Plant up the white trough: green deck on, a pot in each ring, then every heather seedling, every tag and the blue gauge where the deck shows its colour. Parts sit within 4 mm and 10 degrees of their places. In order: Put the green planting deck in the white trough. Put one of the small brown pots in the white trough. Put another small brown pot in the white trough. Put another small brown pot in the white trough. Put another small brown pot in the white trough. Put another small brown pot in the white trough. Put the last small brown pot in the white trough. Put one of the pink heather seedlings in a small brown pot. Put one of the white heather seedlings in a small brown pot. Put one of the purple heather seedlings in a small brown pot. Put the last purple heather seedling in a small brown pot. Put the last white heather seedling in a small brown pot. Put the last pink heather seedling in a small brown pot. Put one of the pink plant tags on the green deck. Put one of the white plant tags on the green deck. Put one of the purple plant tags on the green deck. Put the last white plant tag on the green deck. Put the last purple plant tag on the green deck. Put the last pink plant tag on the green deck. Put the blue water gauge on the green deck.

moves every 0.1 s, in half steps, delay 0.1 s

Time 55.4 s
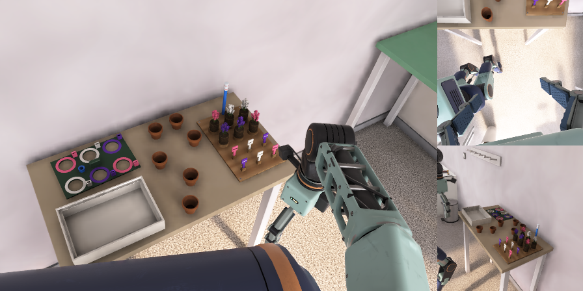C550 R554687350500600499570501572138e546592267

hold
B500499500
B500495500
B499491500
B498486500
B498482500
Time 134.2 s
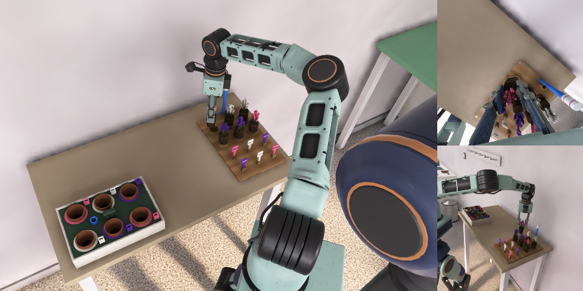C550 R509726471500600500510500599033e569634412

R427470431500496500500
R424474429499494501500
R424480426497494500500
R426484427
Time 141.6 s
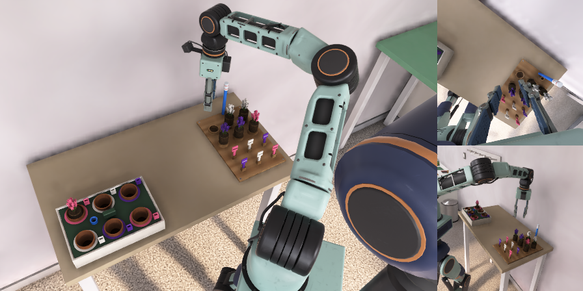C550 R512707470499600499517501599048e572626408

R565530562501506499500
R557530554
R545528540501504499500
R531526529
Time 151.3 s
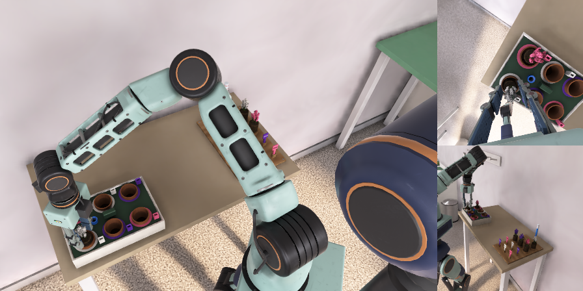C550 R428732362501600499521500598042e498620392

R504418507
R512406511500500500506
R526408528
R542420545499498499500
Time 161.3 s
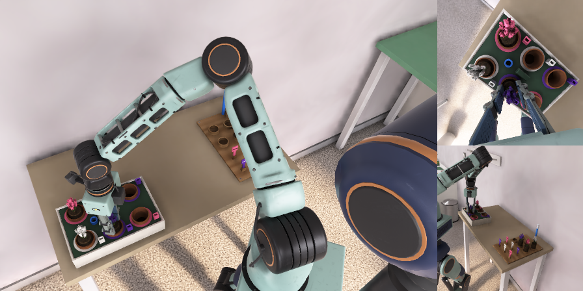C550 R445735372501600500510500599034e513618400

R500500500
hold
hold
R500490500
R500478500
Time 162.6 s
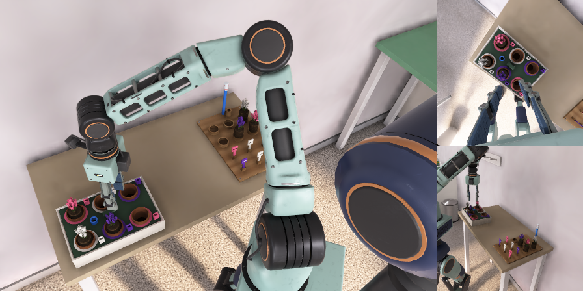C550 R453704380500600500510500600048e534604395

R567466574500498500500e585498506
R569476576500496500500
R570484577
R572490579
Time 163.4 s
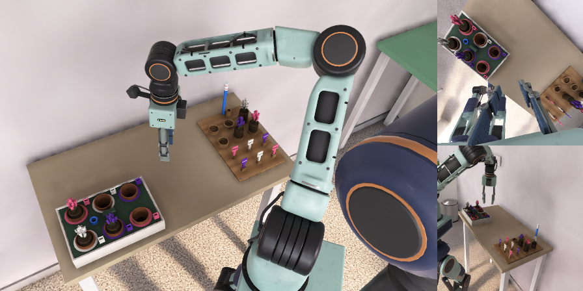C550 R482697412500600499507501600048e563605396

R570508577
R570510577501498499500
R572514579
R570516577501498499500
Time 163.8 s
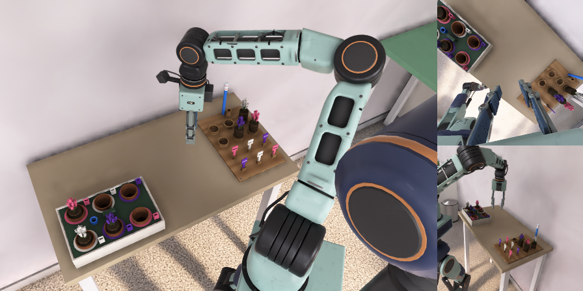C550 R500700431500600499505501600048e578612396

R569518576501498499500e537532507
R570520577500498500500
R570524577500498500500
R569524576501498499500
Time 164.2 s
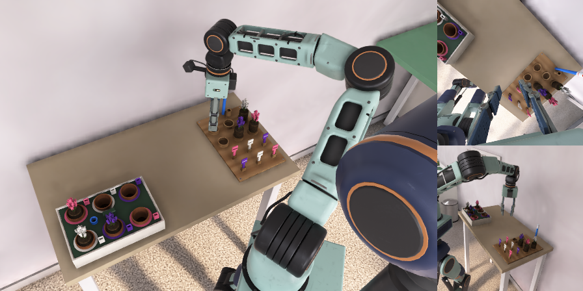C550 R513703446499600499503501600048e584618398

R564526572503498500500
R564530572503498500500
R558532563501498499500
R547530552501498499500
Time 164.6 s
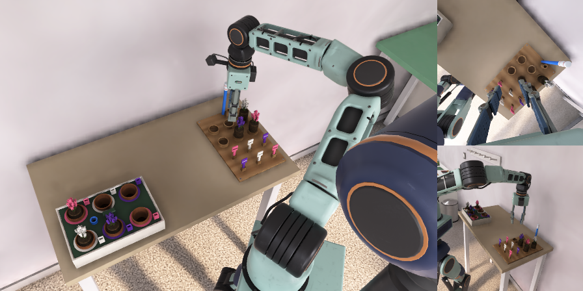C550 R528710461499600499501501600048e588625400

R537530540
R526528528
R516524518
R504518507
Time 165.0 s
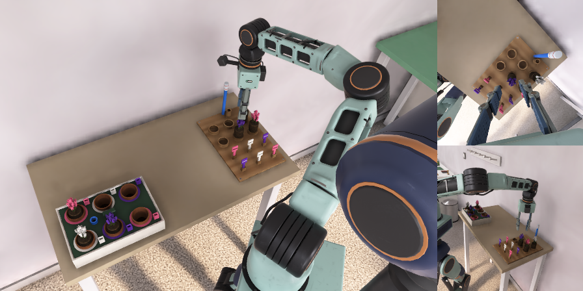C550 R535716469499600499501501600048e589631402

R500510503
hold
hold
hold
hold
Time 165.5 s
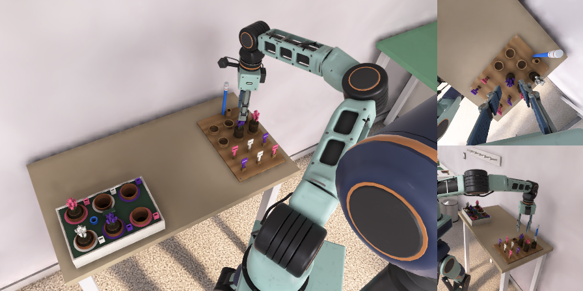C550 R535718470500600499501501600048e589632403

R500506500
R501518499500498500500
R501534499
R501548501
R501556501
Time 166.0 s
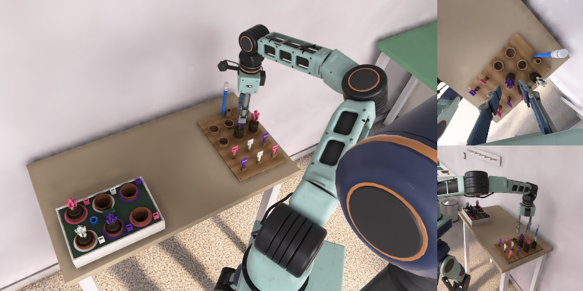C550 R535722470500600499500501600048e589634403

R500556500
R500546500e492504506
R500536500e490498505
R500524500
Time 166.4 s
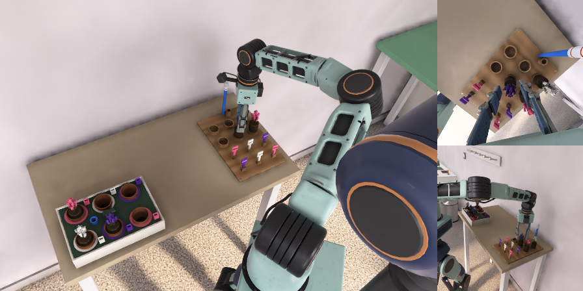C550 R536734470500600499500501600048e588638406

R500520500
R500512500
R500508500
hold
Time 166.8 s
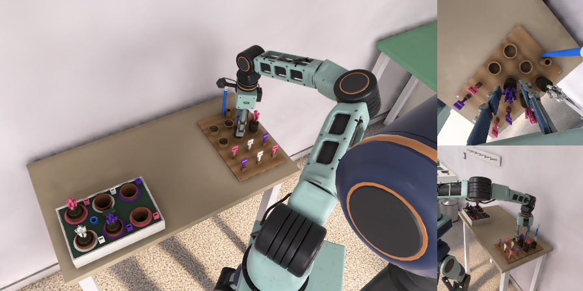C550 R535738470500600499500501600048e588639406

hold
R500500500501500499485
hold
R500500500500500500500
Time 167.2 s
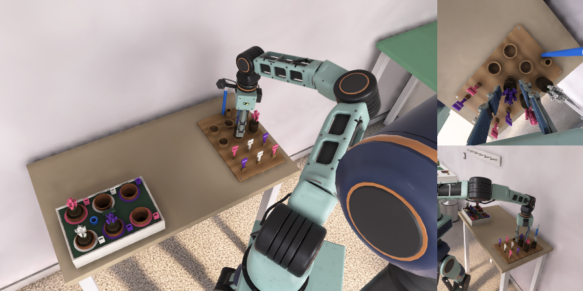C550 R535739470500600500500500600048e588639406

hold
hold
hold
R500490500
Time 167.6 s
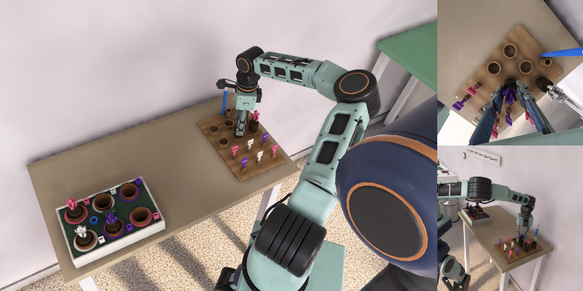C550 R535739470500600500500500600033e588639406

R500478500
R499464499
R494454495
R478446482
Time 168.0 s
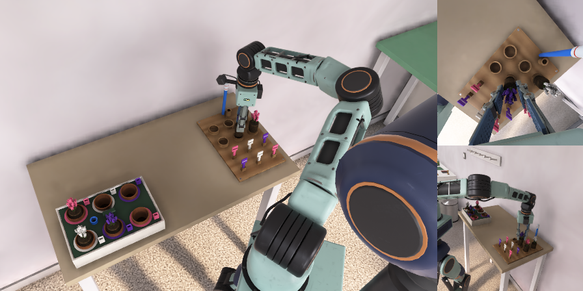C550 R535733470500600500500500600033e588637405

R459444467500498500500
R441450452
R430460443500498500500
R422468437499496501500
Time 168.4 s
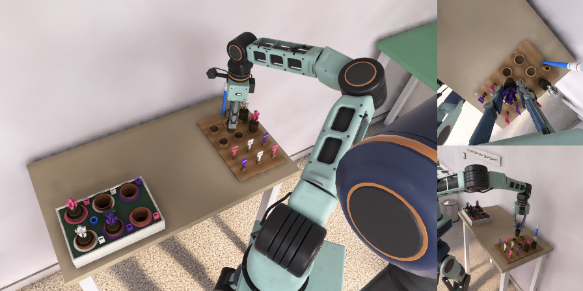C550 R525722462500600500499500600033e586629403

R422474437
R422480437497498500500
R422486434
R420488436500496500500
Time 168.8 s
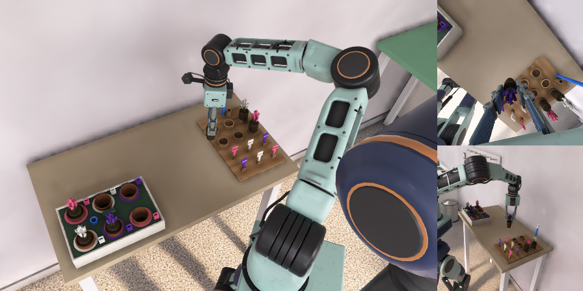C550 R508716448500600500497500600033e580622402

R419490434
R419492434499498501500
R419494432499498501500
R422496434499496501500
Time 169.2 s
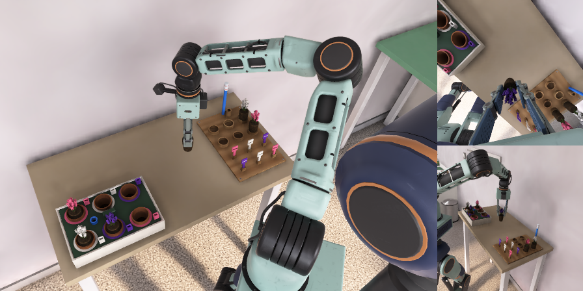C550 R490714433500600500495500600033e569617404

R419500434e442500512
R417504433500498500500e437504512
R419504434500496500500e434502509
R422506434
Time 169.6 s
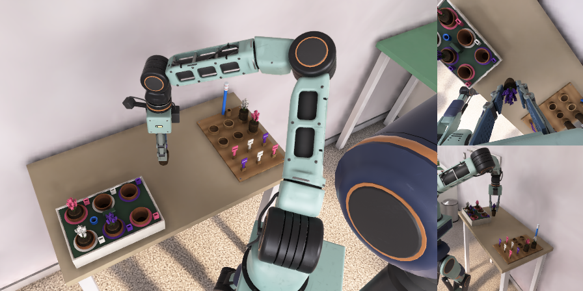C550 R473715419501600500493500600033e556616406

R426512439499498501500
R432516444499498501500
R442518454
R455520463499498501500
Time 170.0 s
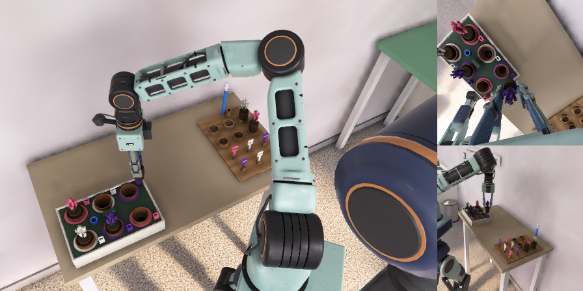C550 R457717406501600500491500600033e541617407

R468522473
R483520486
R493516493
R499510499
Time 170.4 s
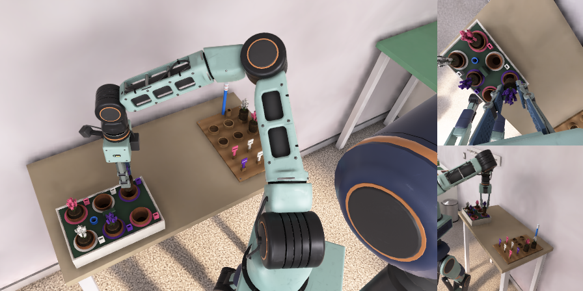C550 R451722401500600499490501600033e532620407

hold
hold
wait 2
R501506501501498499500
R501514501
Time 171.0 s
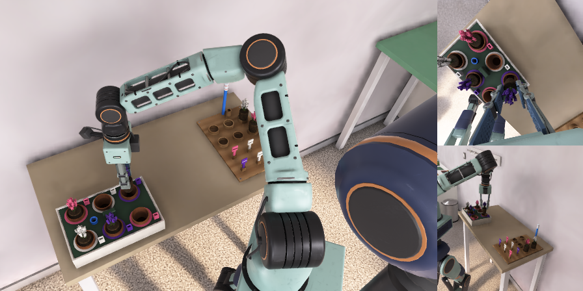C550 R451723401500600499490501599033e532621408

R500522500
R500528500
R500532500
R500536500
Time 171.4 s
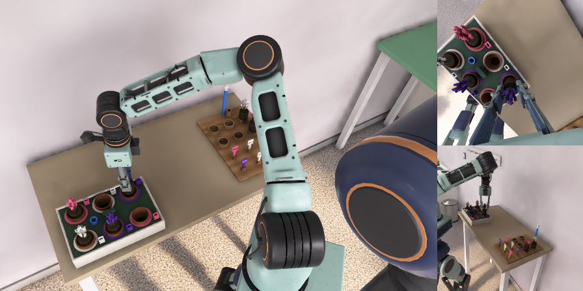C550 R451728401501600500489500599033e530624409

R500528500
R500522500
R500516500
R500510500501500501509
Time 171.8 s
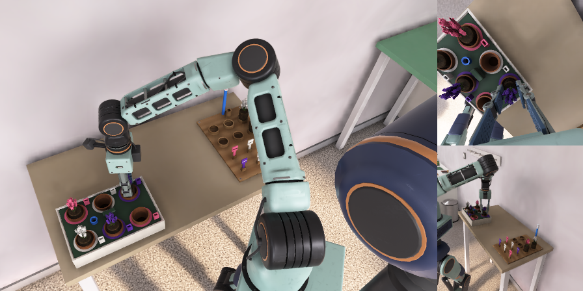C550 R451734401501600500489500599033e529626410

hold
hold
hold
hold
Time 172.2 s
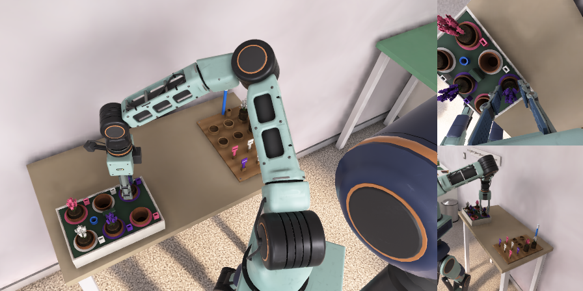C550 R451735401500600500489500599042e529626410

hold
R500490500
R500476500
R500454500
R500434500
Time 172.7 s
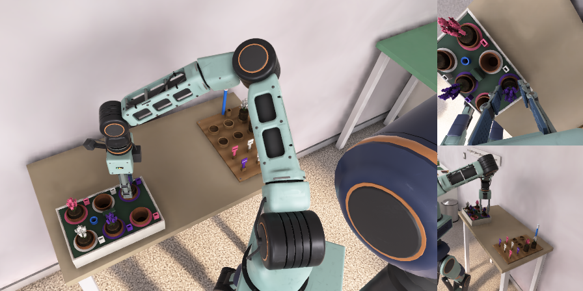C550 R451733401500600500489500599042e529625409

R506416505
R512404511499502499506
R528410529
R545424545499502499500
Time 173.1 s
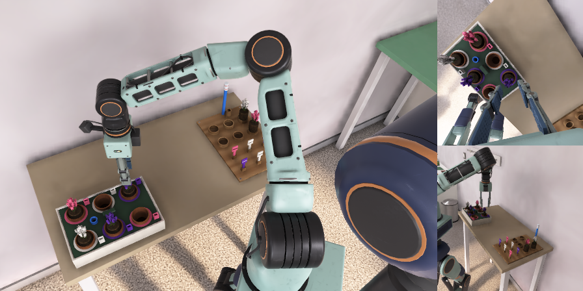C550 R452715402500600500490500599044e535616406

R558438561500504500500
R569452570500506500500e569490494
R573468574
R574480576499504499500
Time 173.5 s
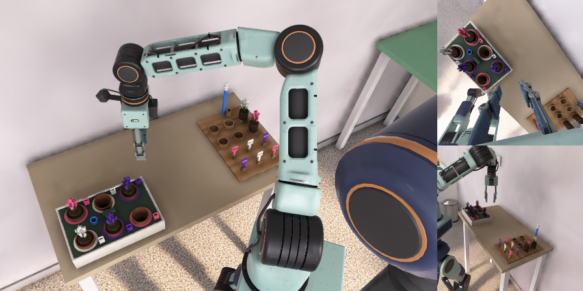C550 R464700415500600500493500600048e549611403

R573488577500506500500
R574494576501506499500
R577498578501506499500
R576502580501506499500
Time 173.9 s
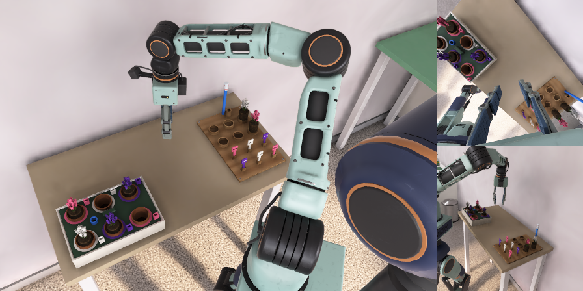C550 R481697431500600500496500600048e562612402

R574506578501504499500
R573508577500504500500
R574512576500506500500
R574514576501506499500
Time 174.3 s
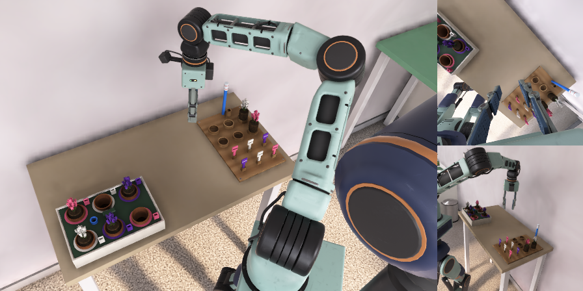C550 R497698449499600499500501600048e571616402

R574518576501506499500
R576520577501506499500
R576524577501504499500
R573524574501504499500
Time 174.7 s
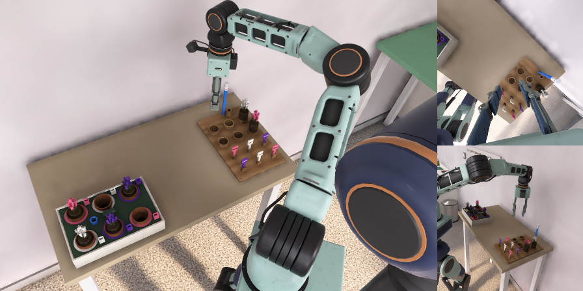C550 R514702465500600499505501600048e576622404

R573528574501506499500
R567530572
R561534563501504499500
R551534554503504500500
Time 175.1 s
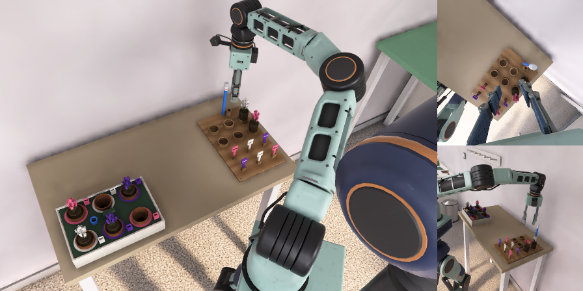C550 R530708481500600499508501600048e576631408

R539532543503504500500
R528528532
R516524518
R507520507
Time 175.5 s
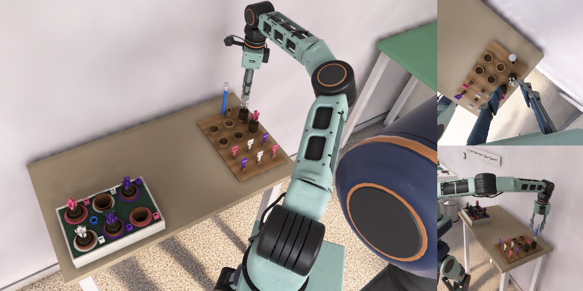C550 R539715491499600499510501599048e575639412

R503510503
hold
hold
hold
hold
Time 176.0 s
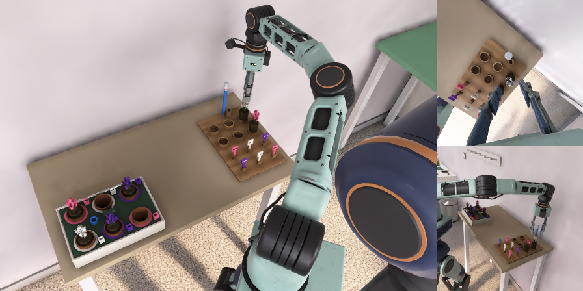C550 R540718492500600500510500599048e575640412

R500508500
R500518500
R500536500
R501550501
R501556501
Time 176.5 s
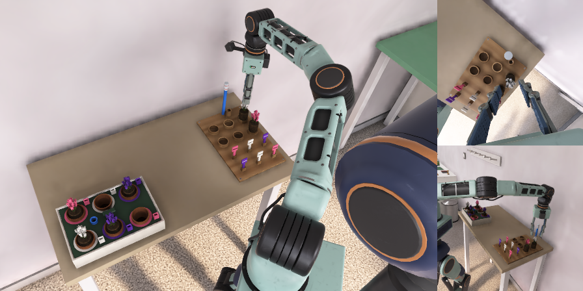C550 R540722492500600500510500599048e576642413

R500556500e496518507
R500546500e495510506
R500536500
R500528500
